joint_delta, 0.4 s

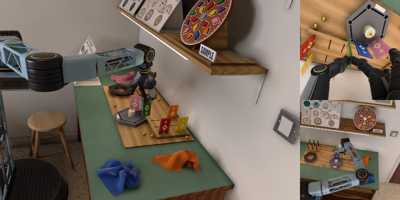R joints 70 85 91 105 96 -73 103, 739 -172 165, 23 18 -96, -38 92 8, 0, tips 0 -11 174, 30 104 172, 0 9 177, -30 105 171. Torso joints 564. Base. Camera 356 -1284 748, 30 84 -45, 95 -28 12

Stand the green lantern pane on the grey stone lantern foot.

R526519499523522489380500t500532480i500491504m500451464r500492504 T499
